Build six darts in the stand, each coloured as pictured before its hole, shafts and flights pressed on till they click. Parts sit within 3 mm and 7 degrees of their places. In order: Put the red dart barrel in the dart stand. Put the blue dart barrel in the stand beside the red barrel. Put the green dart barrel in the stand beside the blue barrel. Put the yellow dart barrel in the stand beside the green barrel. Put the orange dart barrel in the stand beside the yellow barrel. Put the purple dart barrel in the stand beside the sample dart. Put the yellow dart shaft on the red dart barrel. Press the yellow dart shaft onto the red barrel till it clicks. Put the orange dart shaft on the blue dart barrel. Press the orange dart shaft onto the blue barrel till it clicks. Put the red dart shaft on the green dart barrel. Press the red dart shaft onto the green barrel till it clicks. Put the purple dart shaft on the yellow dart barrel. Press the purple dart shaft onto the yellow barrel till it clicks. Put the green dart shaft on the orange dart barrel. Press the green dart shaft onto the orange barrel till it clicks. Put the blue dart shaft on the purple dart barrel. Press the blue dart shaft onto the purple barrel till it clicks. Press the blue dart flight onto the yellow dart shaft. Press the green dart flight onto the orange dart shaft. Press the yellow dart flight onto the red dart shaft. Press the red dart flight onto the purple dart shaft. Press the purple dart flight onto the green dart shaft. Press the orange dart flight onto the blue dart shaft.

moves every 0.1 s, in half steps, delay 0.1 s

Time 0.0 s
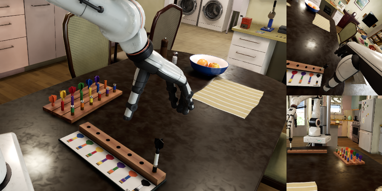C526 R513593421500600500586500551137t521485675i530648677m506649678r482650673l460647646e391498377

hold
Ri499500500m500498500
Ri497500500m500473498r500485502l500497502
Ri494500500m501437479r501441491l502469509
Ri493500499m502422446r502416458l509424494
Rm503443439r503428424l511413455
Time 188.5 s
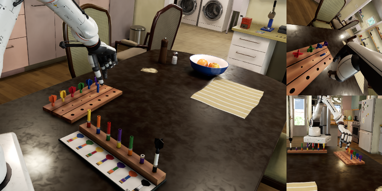C526 R461629551526596497511500599026t521534677i521600678m509561605r486557594l470556585e420514431

R470516569501482502500
R477522549501488502500
R487524530503492500500
R496518511
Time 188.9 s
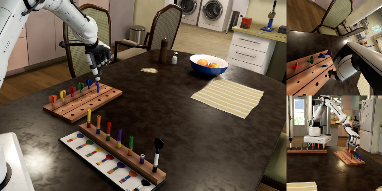C526 R455634565526596499499502600026t521534677i521600678m509561605r486557594l470556585e420524442

R500510500
R502504496
R500502497501500502500
R500498497
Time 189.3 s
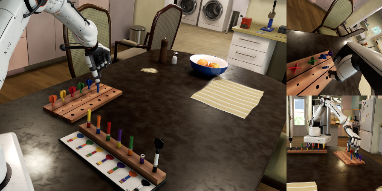C526 R455636566526597500498500600026t521534677i521600678m509561605r486557594l470556585e421526443

hold
hold
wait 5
R499496496
hold
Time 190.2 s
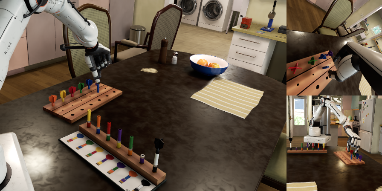C526 R455636566526597500498500600026t521534677i521600678m509561605r486557594l470556585e421526443

hold
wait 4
R500512497t500505500i500495500
R500526497
R500536497t500505500i500494500
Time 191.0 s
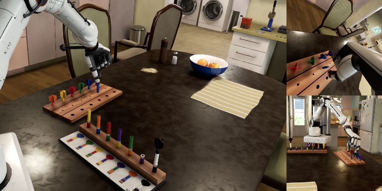C526 R455638566526597500498500600023t521536677i522598678m509561605r486557594l470556585e421527444

R500532500t500505500i500494500
R499526498t500504500i500494500
R499516498t500504500i500494500
Rt500504500i500494500
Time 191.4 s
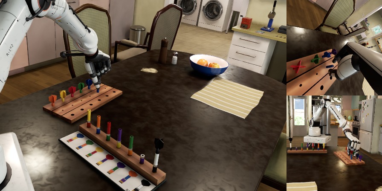C526 R455645566526597500498500600014t522541677i522592678m509561605r486557594l470556585e421529446

Rt499504500i500494500
Rt499505500i500494500
Rt500505500i501493500
R500498497t500505500i501493500
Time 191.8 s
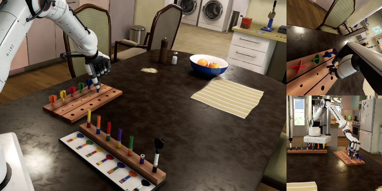C526 R455646566526597500498500600006t521546677i522585679m509562606r486557594l470556585e422529446

Rt500505500i501493500
Rt500502500i501493500
Rt500504498i500495498m500500499r500500499l500500499
Rt501508497i501492496m500500496r500500496l500500496
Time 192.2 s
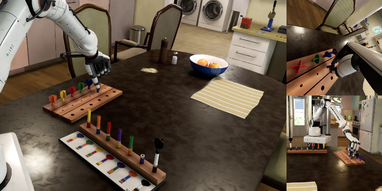C526 R455646566526597500498500600000t521550677i523580680m508562606r486557594l470556585e422529446

Rt501509497m501499495l501500496
Rt501510498i501492498m501500495r500500496l501501496
Ri501491498m500500495r500500496l501501496
Rm500500495r500500496
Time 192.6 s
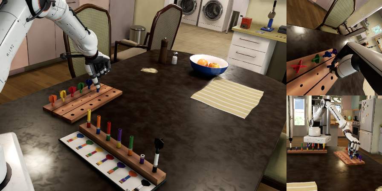C526 R455646566526597500498500600000t521551676i523579679m509561600r486557589l470556580e422529446

R499490498t501508498m500500496r500501496l501501497
R500482497m500500496r500501496l500501497
R502468490m500500496r500501496l500501497
R507458481m500500496r500501496l500501497
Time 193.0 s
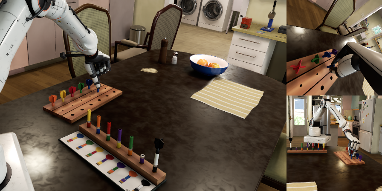C526 R455644566526597500498500600000t521551677i523579679m509562595r486557585l470558577e421529446

R519456454m500501496l500501497
R530464425r499502498
R540474406
R543482401m500501498r499502499
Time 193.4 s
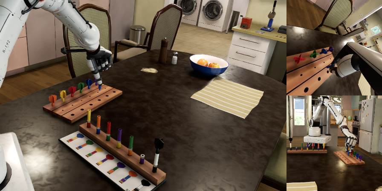C526 R459636557526597501498500600000t521551677i523579679m509563591r486558581l469559573e422520437

R543486401498498501500
R544486398
R544486398498500501500
R545488400
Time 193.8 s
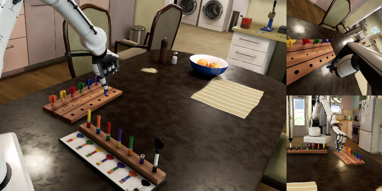C526 R469632533526597502497499600000t521551677i523579679m509564589r486560580l469559573e423509420

R545488397
R544490398498500501500t502508498r500501499
R544490398
R545490397
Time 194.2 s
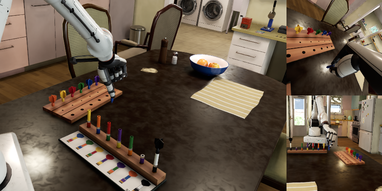C526 R478629514525597502498498600000t521551677i523579679m509564589r486560580l469559573e423504410

R545490397
R545490397500500500500
R545490397
R545490397497500500500
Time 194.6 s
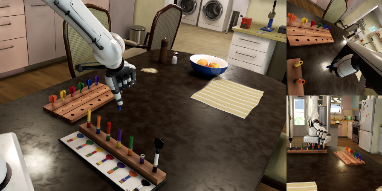C526 R489626490526597504497497600000t521551677i523579679m509564589r486561580l469559572e420500395

R545490397
R545488397
R544488398
R544490398
